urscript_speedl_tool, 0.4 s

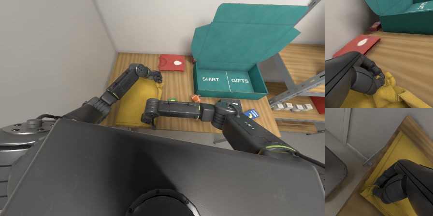R -66 633 183, 37 93 -4, -92 37 11, 0, tips 12 37 102, 16 48 106, 3 47 105, -10 41 103, -23 43 92. L -20 615 466, 29 93 -21, -59 0 -81, 0, tips 13 -40 101, 18 -49 105, 4 -48 104, -10 -45 102, -23 -47 92. Base. Camera 1467, 0 91 40, 100 0 0

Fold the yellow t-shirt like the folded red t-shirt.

speedl(in_tool([0.000, 0.024, 0.007, 0.16, -0.02, 0.01]), a=5) # right
rq_move(255) # right
set_thumb([0.000, 0.000, 0.000]) # right
set_index([0.000, 0.000, 0.000]) # right
set_middle([0.000, 0.000, 0.000]) # right
set_ring([0.000, 0.000, 0.000]) # right
set_little([0.000, 0.000, 0.000]) # right
speedl(in_tool([-0.064, 0.037, -0.005, 0.01, 0.23, 0.01]), a=5) # left
rq_move(255) # left
set_thumb([0.000, 0.000, 0.000]) # left
set_index([0.000, 0.000, 0.000]) # left
set_middle([0.000, 0.000, 0.000]) # left
set_ring([0.000, 0.000, 0.000]) # left
set_little([0.000, 0.000, 0.000]) # left
set_base([0.000, 0.000, 0.000])
